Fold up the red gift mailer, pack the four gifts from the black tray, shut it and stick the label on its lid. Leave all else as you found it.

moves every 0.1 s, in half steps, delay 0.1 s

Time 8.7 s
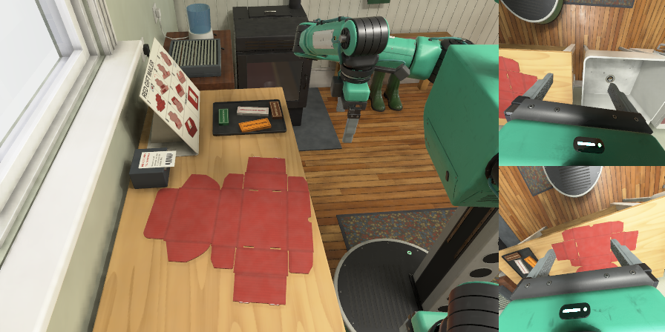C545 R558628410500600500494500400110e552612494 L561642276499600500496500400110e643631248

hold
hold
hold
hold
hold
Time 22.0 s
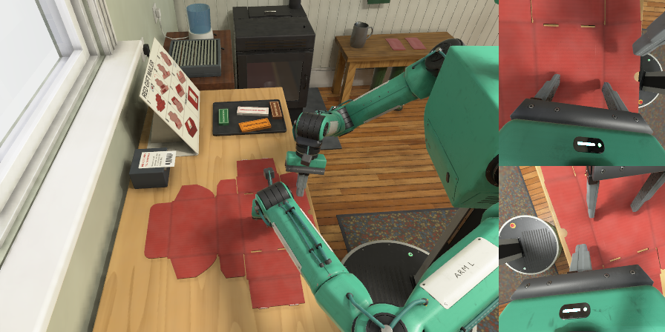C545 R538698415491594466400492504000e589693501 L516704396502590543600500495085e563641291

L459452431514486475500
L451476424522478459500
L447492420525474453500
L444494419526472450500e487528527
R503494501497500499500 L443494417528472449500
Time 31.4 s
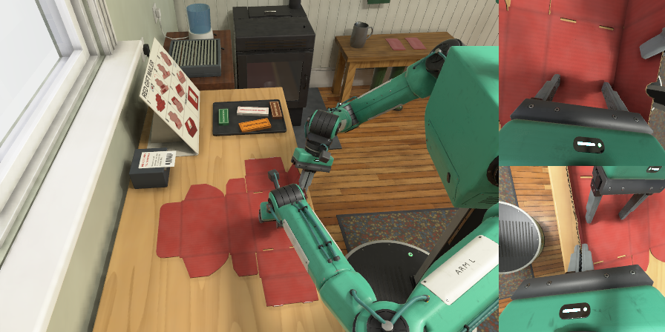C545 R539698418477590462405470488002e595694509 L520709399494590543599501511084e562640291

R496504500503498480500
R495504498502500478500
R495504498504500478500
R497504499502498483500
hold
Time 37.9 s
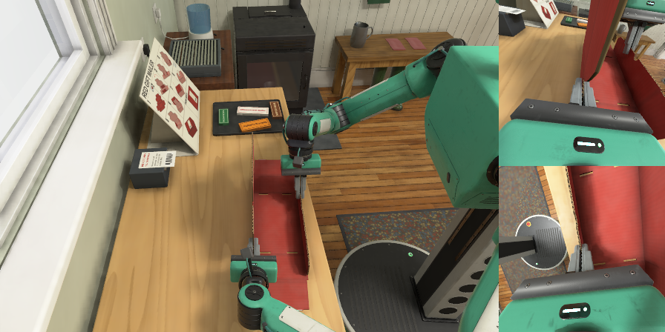C545 R538697412504593465400505500002e584689500 L503698373498532595600502501003e587663275

R503504501498502501519
R500500500497502504500
R495490498493502513500
R487480498490504519500
R476484497490504516500
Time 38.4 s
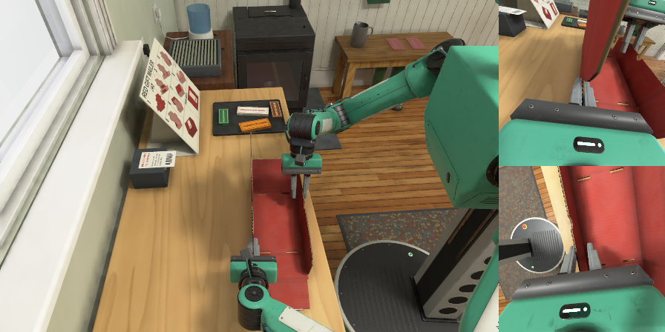C545 R537696412498592462400498501022e585689501 L503698373498532595600502502003e587663275

R465496498493502513500 L505502502498502501500
R458512497
R456522498 L506502503
R465528498499502503500 L507502505
R475530500
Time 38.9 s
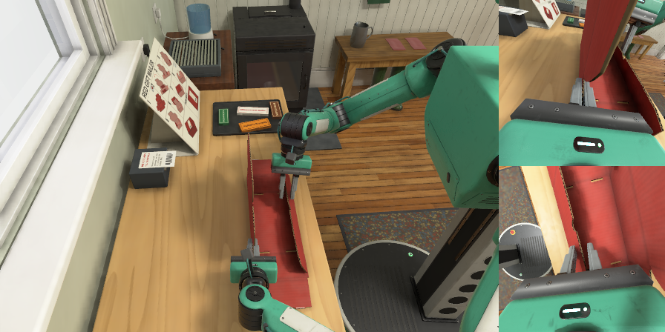C545 R526697411491590458400491503022e584689501 L502698373497532595600503503003e588663274

R489530501
R496524502
R499522503500500500500
hold
hold
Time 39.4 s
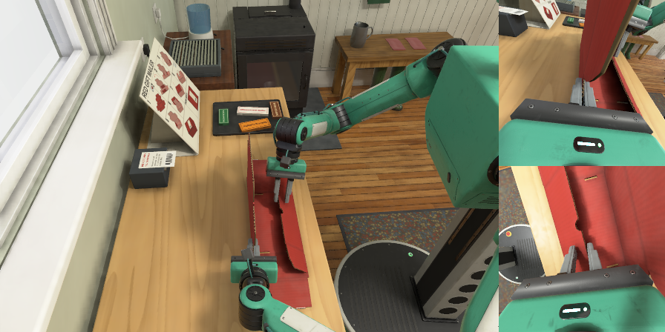C545 R524701411490590457401490503022e585690500 L503698373496532595600503503003e588663274

hold
hold
hold
R516490510501500497540
R535464515500498496540e489486508
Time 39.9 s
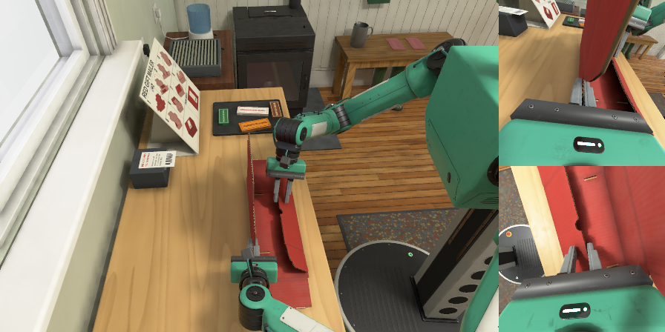C545 R524701411490590457400491504022e585690500 L503698373497532595600503503003e588663274

R563454521497496495540
R586456527495494491500
R596464533492494489500
R595472539488496490500
R589486550481496494500
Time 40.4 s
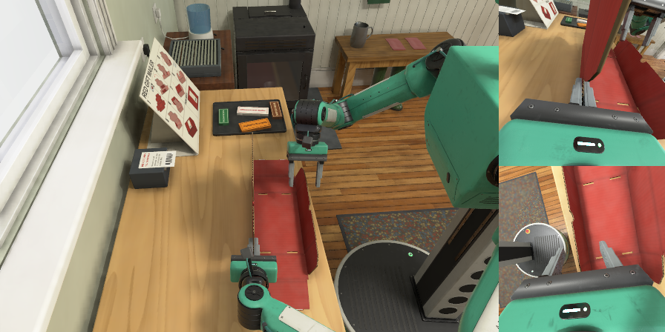C545 R543689418498588452400498500068e590690508 L503698373498532595600502501003e587663275

R582502561476498497500
R563524564474500498500
R544542563471500497500
R523562558470498498500
R507572553470500500500
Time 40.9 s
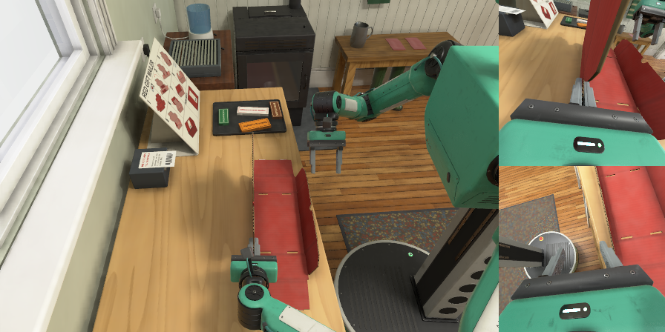C545 R560694434501574433400500499068e618696527 L503698373499532595600502501003e587663275

R480556535479500499500
R452536516491500500500
R436520499
R434510490500500500500
R436504477
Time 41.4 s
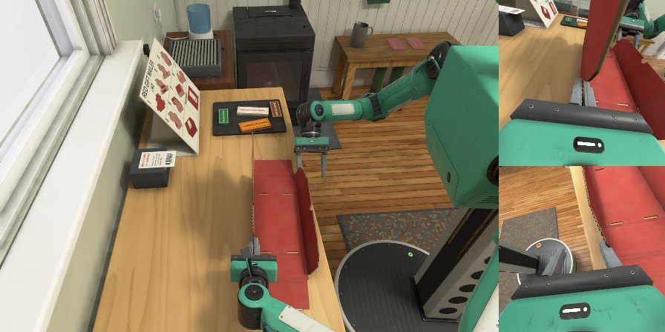C545 R549705440501564423400500499068e629698529 L503698373499532595600502501003e587663275

R444502462
R459500447
R478500437
R498502431
R511500435
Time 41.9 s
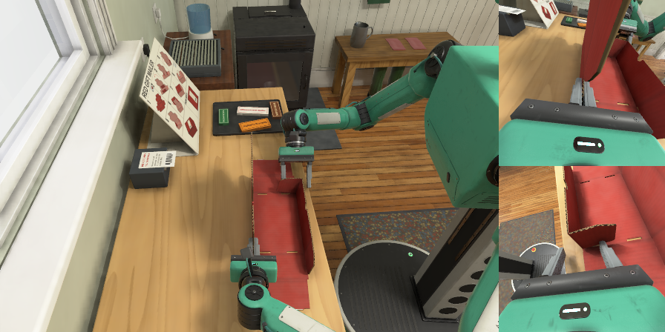C545 R537706427501564423400500499068e614700518 L503698373498532595600502501003e587663275

R513500460
hold
hold
hold
hold
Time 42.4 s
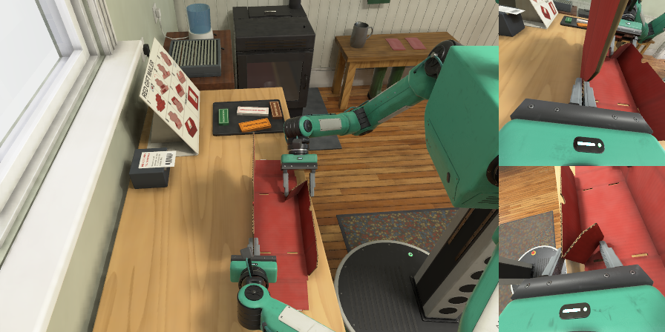C545 R539705420501564424400500499068e612702513 L503698373499532595600502501003e587663275

hold
R503504501
hold
hold
hold
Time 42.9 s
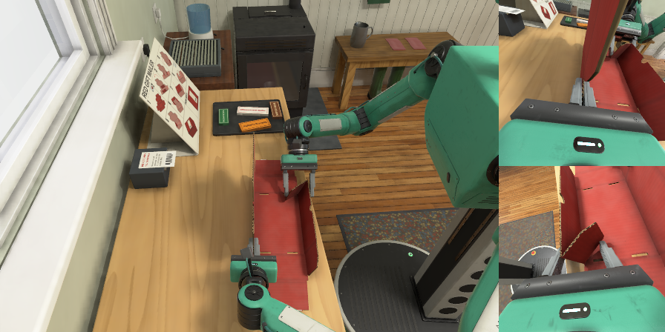C545 R539706420501564423400500499068e612702513 L503698373499532595600502501003e587663275

hold
R503502501500500500460
R503502501500500500460
R503500501500500500460
R503500501500500500490
R500502500500500500490
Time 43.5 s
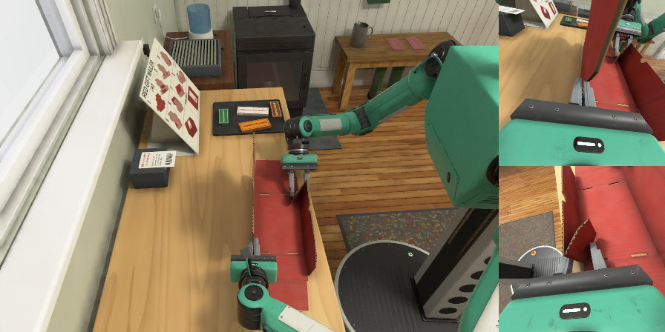C545 R539706420501564423400500499025e612702513 L503698373499532595600502501003e587663275

R500502500500500500475
R503502501
hold
hold
hold
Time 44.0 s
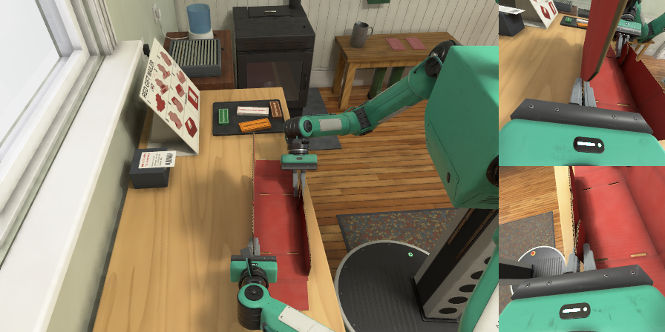C545 R539706420500564423400500499008e612702513 L503698373499532595600502501003e587663275

R503500505500500500505
R504498512
R503490532496500500500
R499482555493500499500
R486480573486500498500
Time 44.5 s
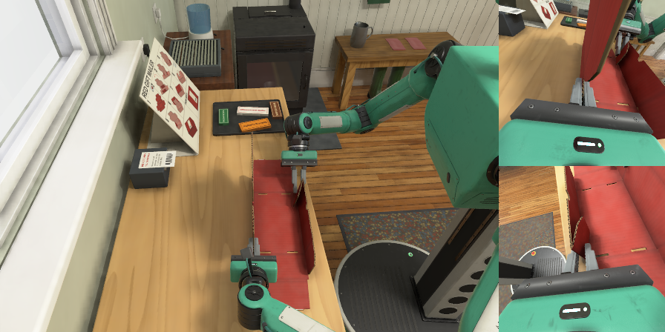C545 R539704424500563422400500500013e614702515 L503698373498532595600502501003e587663275

R467484578481500499500
R445490572479500499500
R428494560478500500500
R419500547479500499500
R412500539482500500500
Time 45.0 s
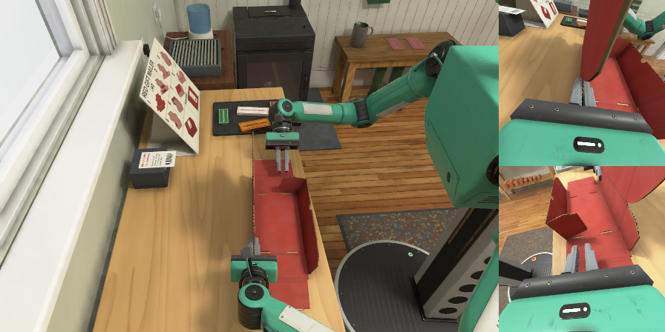C545 R525700443501547412400500500013e614699521 L503698373499532595600502501003e587663275

R408500528485500501500
R405500518489500501500
R414502495
R428502474500502500500
R462500450
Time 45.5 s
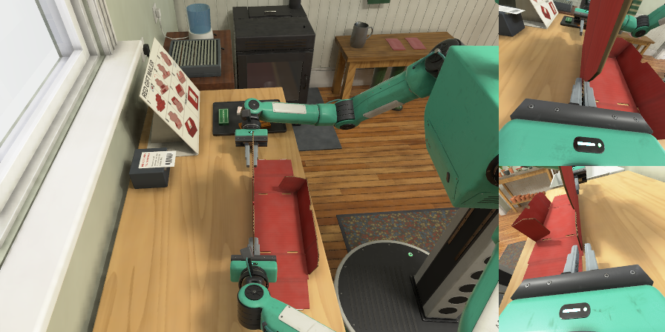C545 R501700448501537407400500499013e596693512 L503698373499532595600502501003e587663275

R501500436
R533500456
R553502486
R561502495499504503500
R557500488499506503500
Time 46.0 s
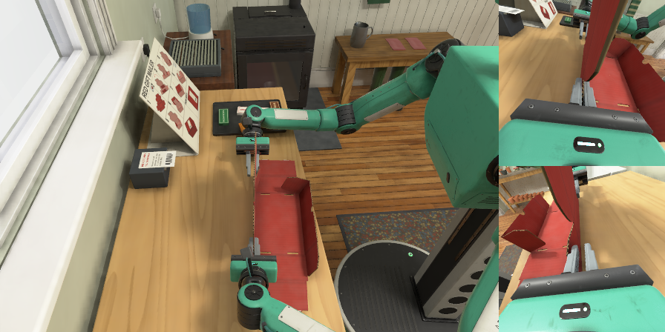C545 R504700437500538407400500500013e596695507 L503698373500532595600502500003e587663275

R551500476499508503500
R543502466500512504500
R531502456499516507500
R518502448499516507500
R502502447499514507500
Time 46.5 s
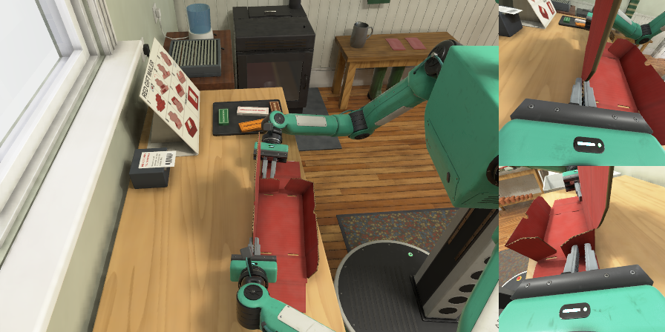C545 R514700430489537408401496511013e609703509 L503698374500532595600502499003e587663275

R486502451498514505500
R478502457500512504500
R473500466500510504500
R482500482
hold
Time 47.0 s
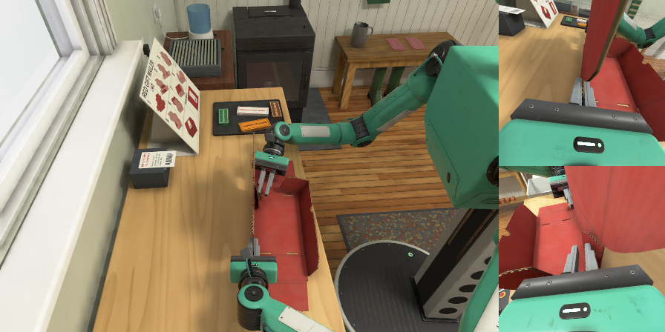C545 R509701417475536410403491523013e609706501 L503698373499532595600502501003e587663275

hold
hold
hold
hold
R516500530503494496500
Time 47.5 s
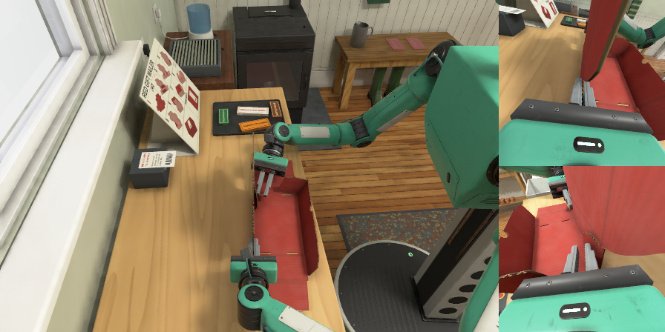C545 R509701417475536410403491523013e609706500 L503698373498532595600502501003e587663275

R529498559506486495500
R526496584511482492500
R524492593518480491500
R541482591523484492500
R563474582526488493500
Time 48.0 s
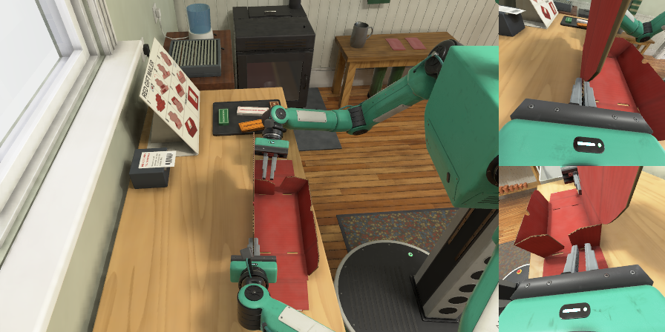C545 R514699433488545412401495511013e608701512 L503698373499532595600502501003e587663275

R579470578530490493500 L504498500504500503500
R583470576533490494500 L504492498505500502500
R569478581531492495500 L504490498507500501500
R551490589532496497500 L501488497507500501500
R531502599533498499500 L501490497507500501500
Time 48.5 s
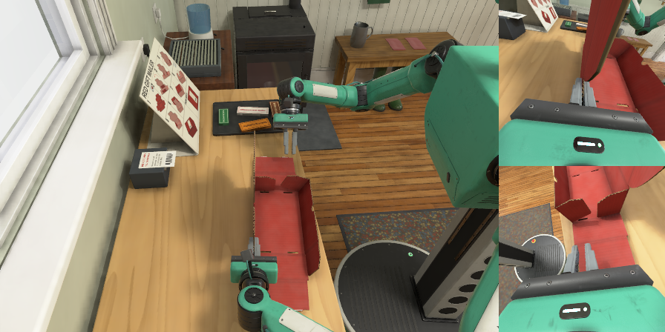C545 R535692457499571429400499501013e614689533 L503697373499529596600502501003e588664275

R515510598530498498500 L503490496508500503500
R506510563518498500500
hold
R503502501502500499500 L502500499
hold
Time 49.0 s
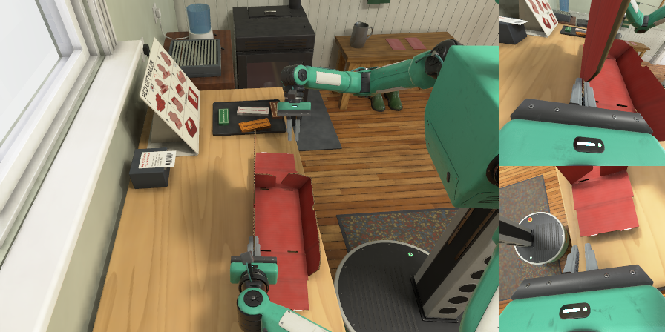C545 R537693473500582443400500499013e619680544 L503695372499525597600502501003e589664275

hold
R505528497498502501540
R510554493498502501540
R510552484500500500540
R507538474501500502540
